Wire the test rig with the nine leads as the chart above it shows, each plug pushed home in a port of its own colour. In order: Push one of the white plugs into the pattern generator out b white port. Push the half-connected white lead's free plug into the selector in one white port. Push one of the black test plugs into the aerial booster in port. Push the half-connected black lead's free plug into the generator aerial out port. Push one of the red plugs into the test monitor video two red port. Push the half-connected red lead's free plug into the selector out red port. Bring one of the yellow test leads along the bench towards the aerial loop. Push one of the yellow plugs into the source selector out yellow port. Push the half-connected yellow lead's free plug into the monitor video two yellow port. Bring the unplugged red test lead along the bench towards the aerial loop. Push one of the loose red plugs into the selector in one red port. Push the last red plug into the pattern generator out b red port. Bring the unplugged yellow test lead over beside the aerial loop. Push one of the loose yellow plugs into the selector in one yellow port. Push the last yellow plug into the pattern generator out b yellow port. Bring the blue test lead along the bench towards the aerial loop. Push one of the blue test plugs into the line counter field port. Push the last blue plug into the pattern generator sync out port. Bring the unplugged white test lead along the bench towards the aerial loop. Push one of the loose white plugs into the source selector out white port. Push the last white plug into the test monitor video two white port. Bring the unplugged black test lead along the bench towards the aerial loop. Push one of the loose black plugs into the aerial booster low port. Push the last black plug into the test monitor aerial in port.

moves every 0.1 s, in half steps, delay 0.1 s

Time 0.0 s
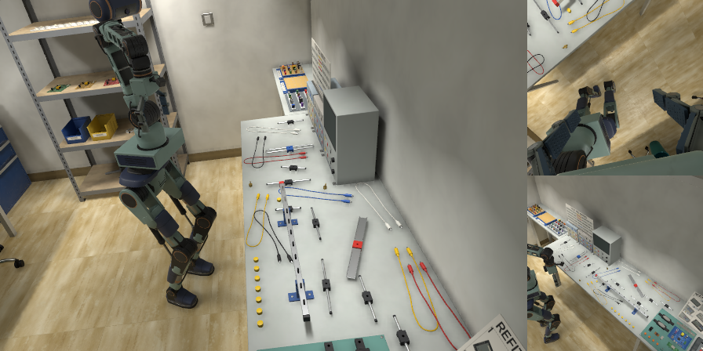C533 R385640571500600500470500405138e335571644

hold
R500494500
R500482500e500482500
R500466500e500464500
R500454500e500456500
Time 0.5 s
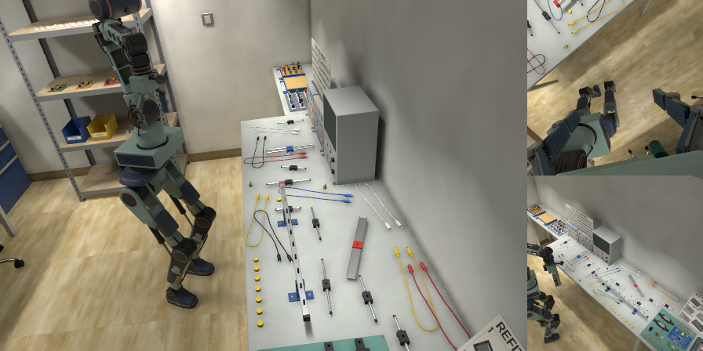C533 R385637571500600500470500405138e335570644

R500450500e500458500
R500452500e500458500
R500460500e500460500
R500462500e500460500
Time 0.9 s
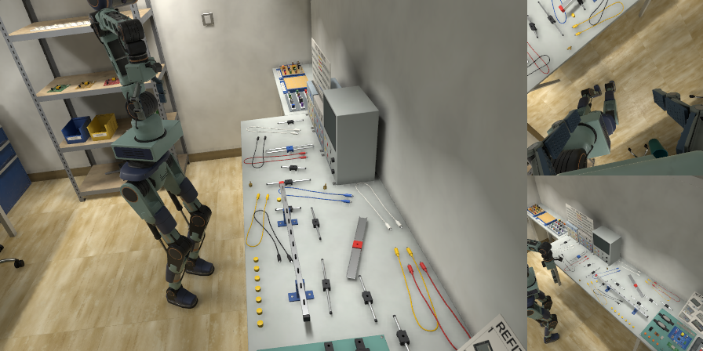C533 R385627571500600500470500405138e335560644

R500470500e500460500
R500486500e500472500
hold
hold
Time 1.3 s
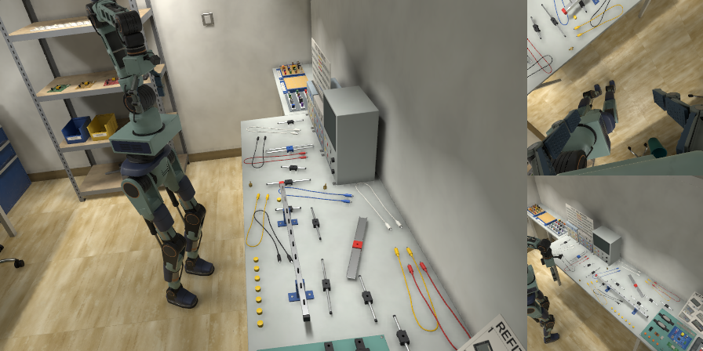C533 R385622571500600500470500405138e335552644

hold
hold
R515504511500502500460
R535510524500502500460
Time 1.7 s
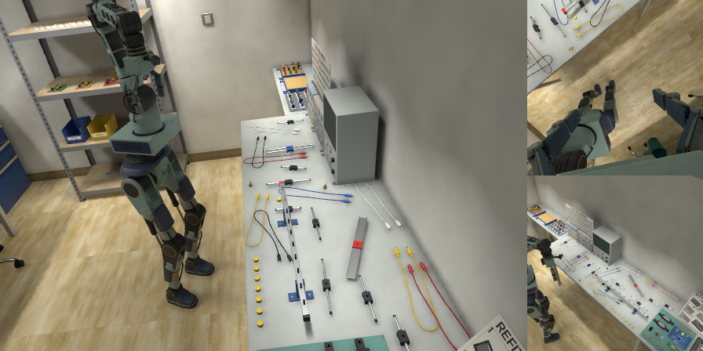C533 R385622571500600500470500405138e335552644

R557520537500504500460
R572530547500506500460
R585542558500506500460
R592546567500506500460
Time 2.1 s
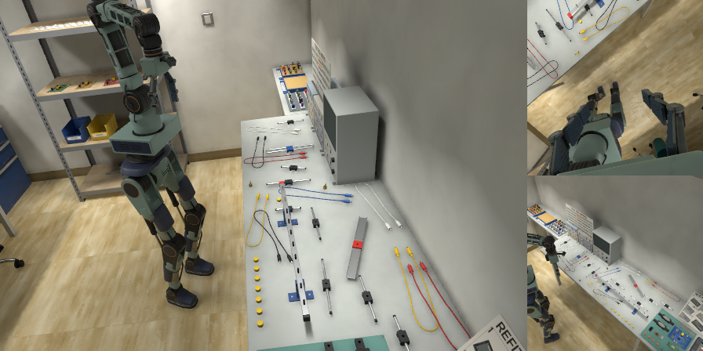C533 R398627580500600500467500406099e337552644

R593548573500506500460
R590548576499508498460
R591550580499508498463
R590550582501508498500
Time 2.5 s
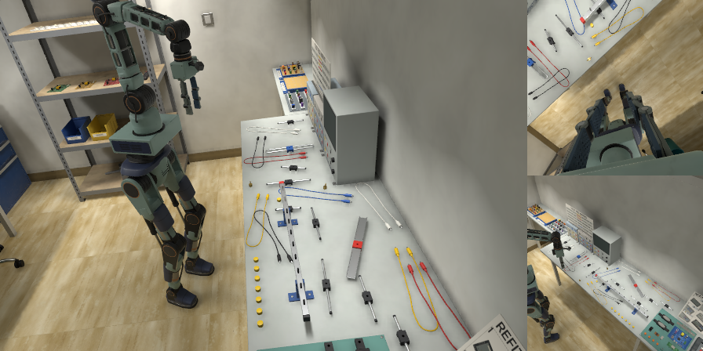C533 R418638596499600499461499408041e344551642

R589550580501508498500
R589550580501508498500
R593550579501506498500
R592548577501506496500
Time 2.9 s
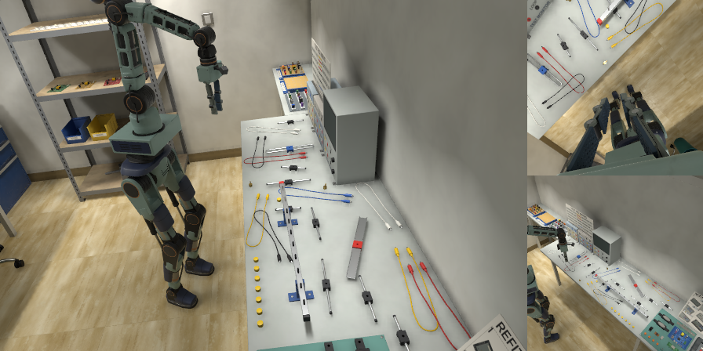C533 R438649614499600500456499410026e357552640

R593548573498508492500
R593548573495508487500
R594548575491508480500
R595548572487508474500
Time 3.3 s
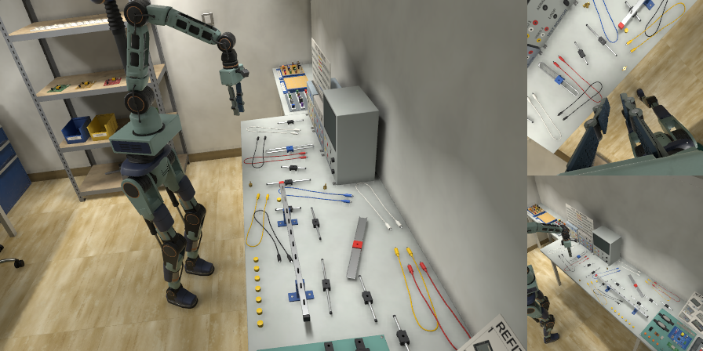C533 R458660631505600496451499413026e373555641

R595548572484506471500
R598548574484506471500
R596546574487508474500
R597548572488508478500
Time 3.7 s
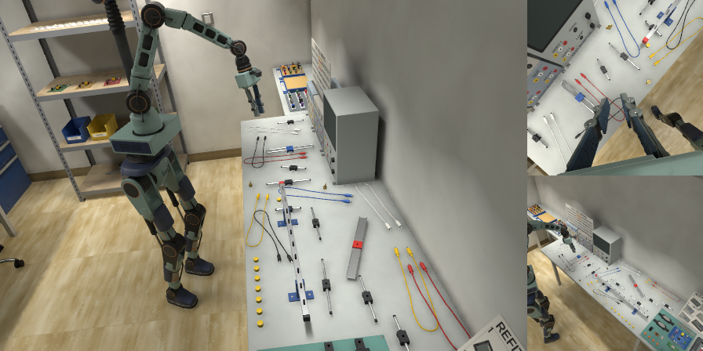C533 R478671647522596485446499416026e385559648

R595554570490506484500
R587558564493506487500
R571570552495508489500
R553580536495508489500
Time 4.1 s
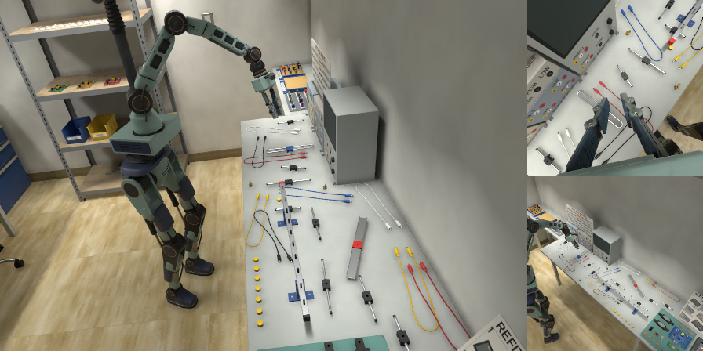C533 R497684662530592477441499419026e401571661

R532588521493506489500
R517590508494504491500
R508588500496504493500
R503590497496506493500
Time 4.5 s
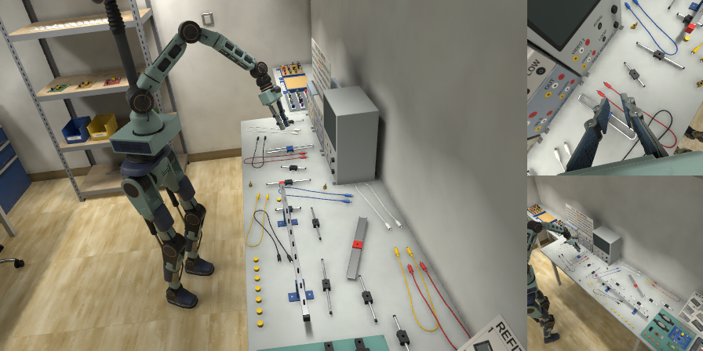C533 R503703667534590472437499422026e411584673

R502586499496506493500
R500582500497504495500
R501564498497502495500
R501544498497502497500
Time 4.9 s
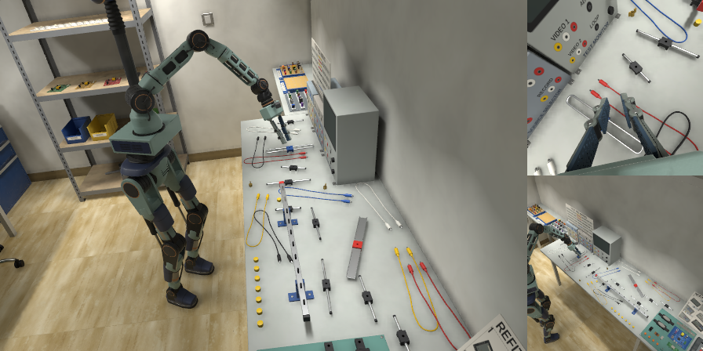C533 R503721666536587468434500425026e416596682

R500524500
hold
hold
B501500501
B506504509
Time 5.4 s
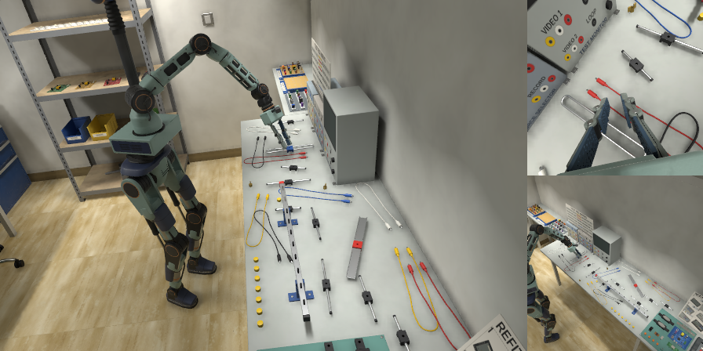C533 R503726666537587467433500425026e417601685

B516510524
B526518541
B535524555
B540528563
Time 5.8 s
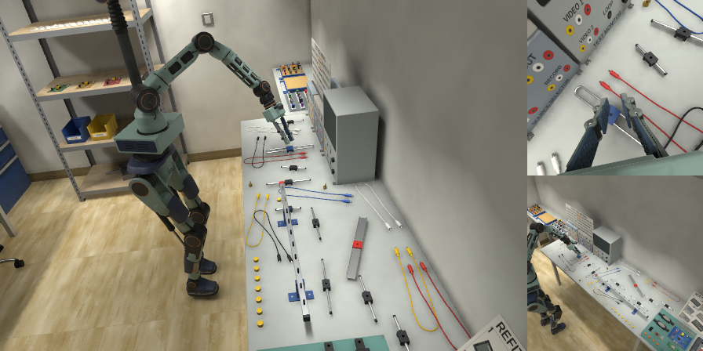C533 R509725679540587470439500421026e421601693

B542530567
B540529563
B535525556
B529519546
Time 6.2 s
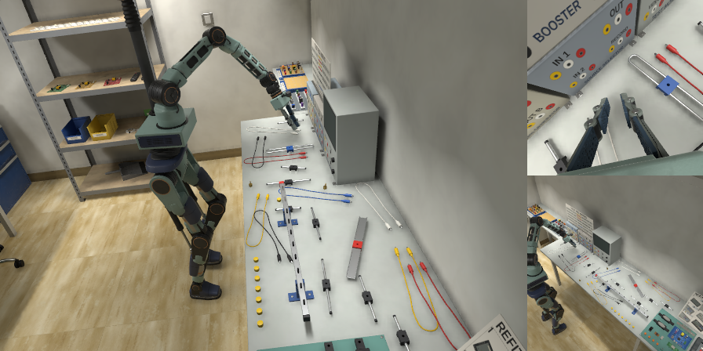C533 R519726719544587477455500411026e431601715

B519512530
B508506513
hold
hold
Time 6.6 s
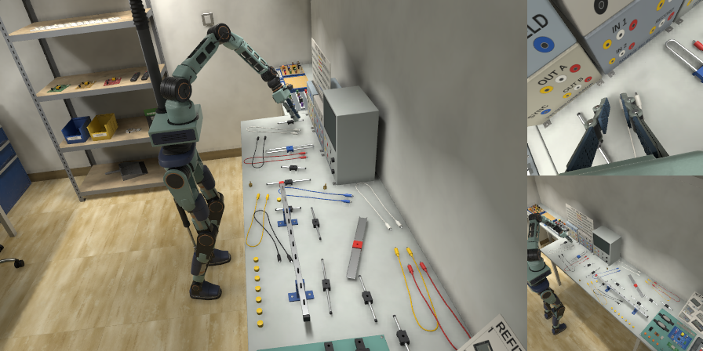C533 R522726740546587481464499407026e434601727

hold
hold
hold
R495520497
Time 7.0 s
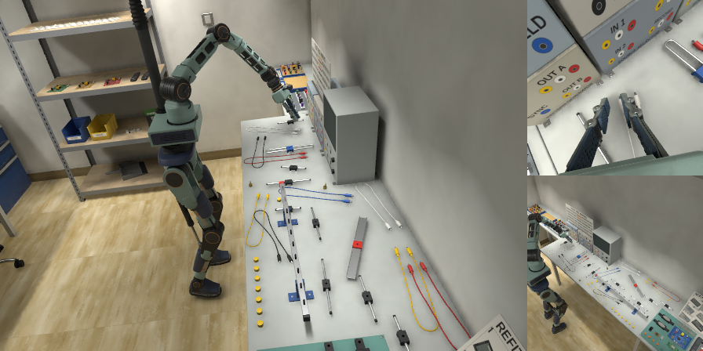C533 R521726739547587482464500407026e434601726

R493542496
R490556494
R491556496
R493548496
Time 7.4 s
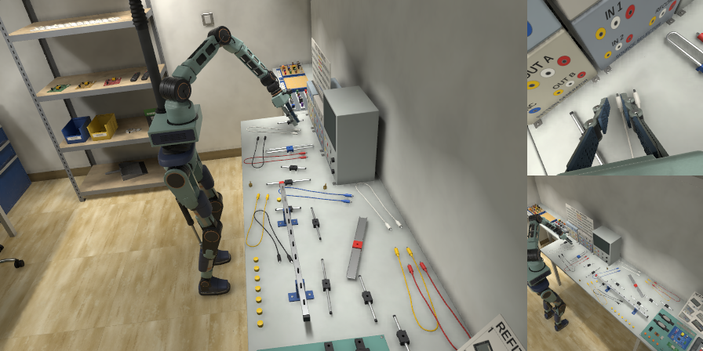C533 R520733738546587482464500407026e434606729

R498534499
R500518500
hold
hold
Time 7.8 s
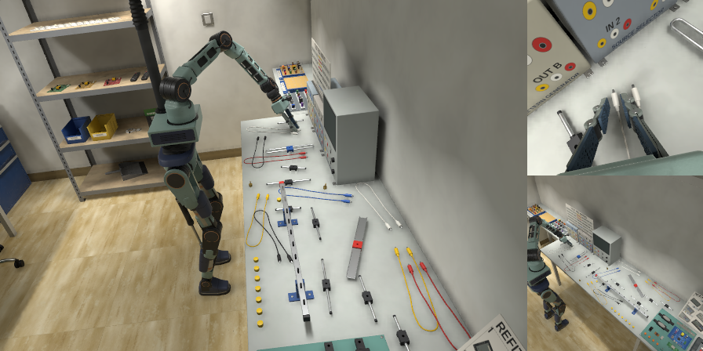C533 R519740738547586482464500407026e434612732

R500504500500500500490
R500504500500500500490
R500504500500500500476
hold
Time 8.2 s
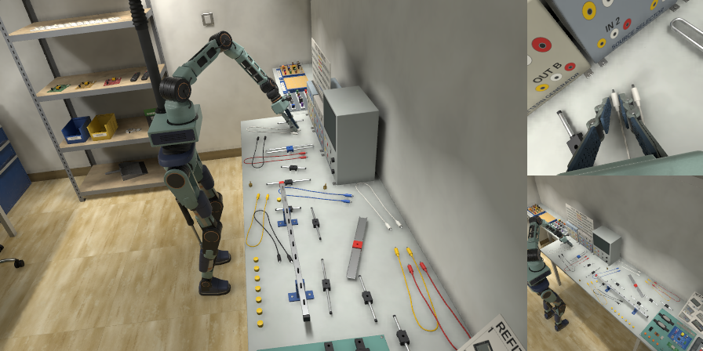C533 R519741738547586482464500407016e434612732

hold
hold
hold
hold
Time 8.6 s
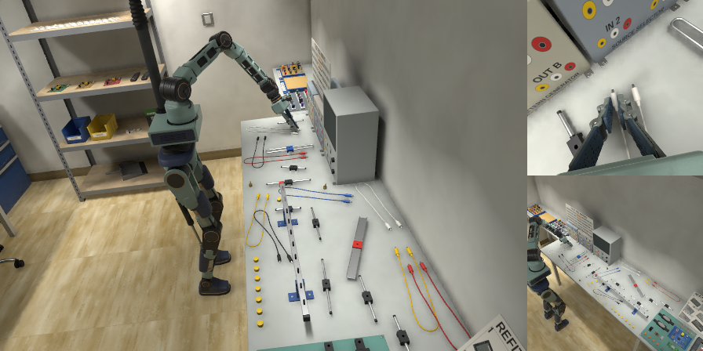C533 R519741738547586482464500407012e434612732

hold
hold
R494486502
R489466505
R488444511500496500500
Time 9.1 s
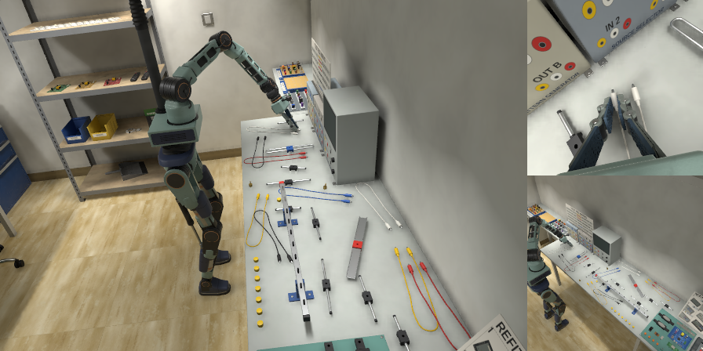C533 R519740738547586482464500407012e434611732

R492434517501488502500
R513438528501474502500
R536452536501460502500
R547474546501456502500
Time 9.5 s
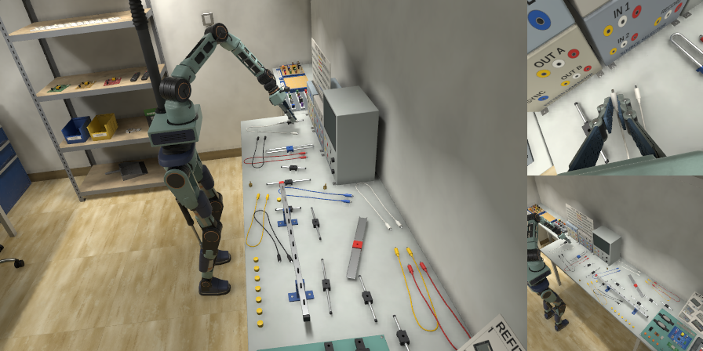C533 R518727742548587487474500403012e431600728

R548494551501458502500
R550516541500470500500
R549532522502484499500
R542532510502492499500
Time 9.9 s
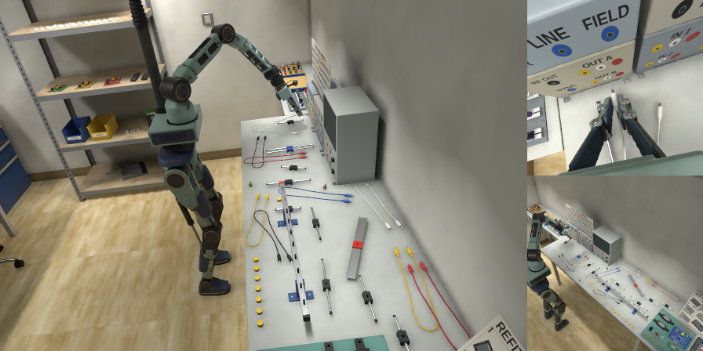C533 R528725751549587500502499400012e441601720

R530524503
R513514503
hold
R500500500
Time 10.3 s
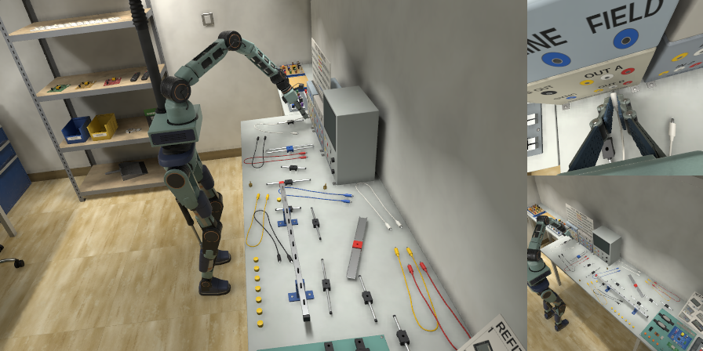C533 R535731753548587503506500400012e447608718

hold
hold
hold
R499500496
R498500494
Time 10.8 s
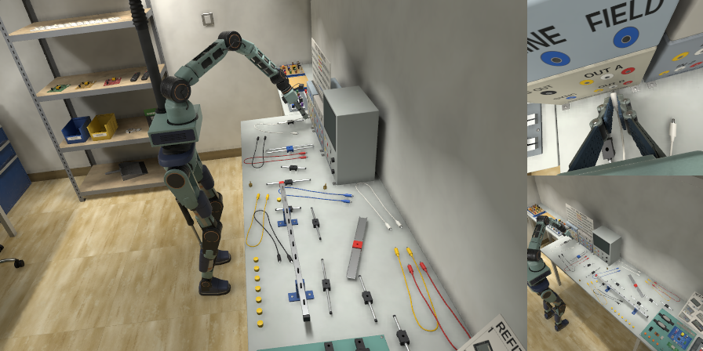C533 R535731753549587503506500400012e447608718

R503500497
R510500499
R515500500
R516500500
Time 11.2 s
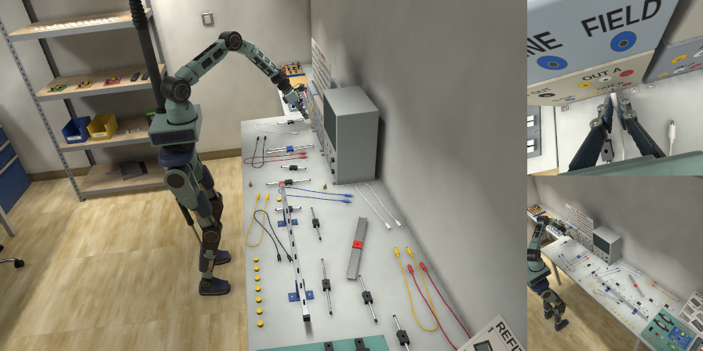C533 R536731752549587503506500400012e448608718

R519498501
R523498502501500496500
R527498501
R530496503500498494500
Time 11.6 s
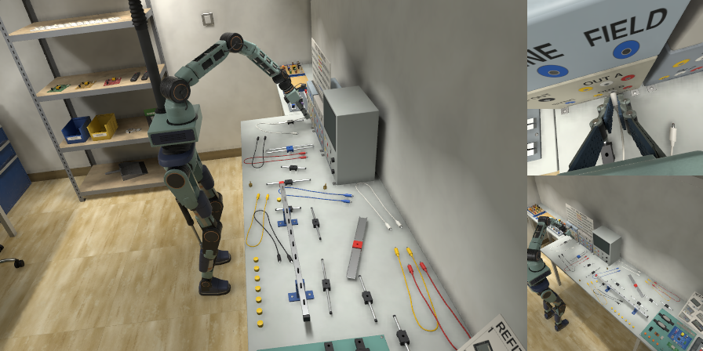C533 R538731752548588502505500400011e449610717

hold
R525496502502500493500
R511496501503500495500
R502498499501500498500
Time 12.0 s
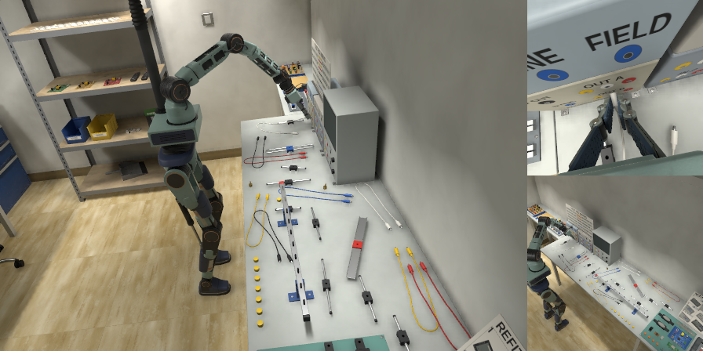C533 R539731752548587502506500400011e450611716

R498498499
R494498500500500500500
hold
hold
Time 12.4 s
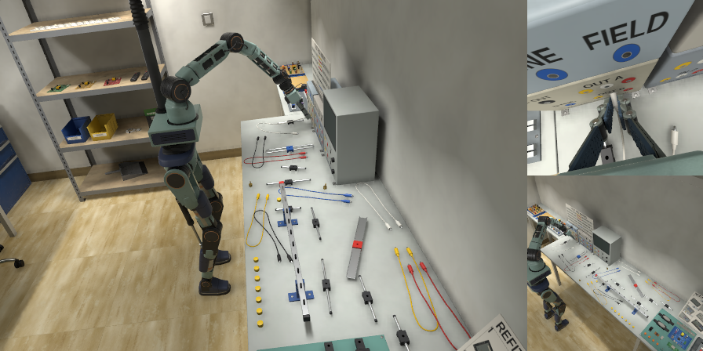C533 R539731752549587503506500400011e449610717

R494498500500500500510
R494498500500500500508
hold
hold
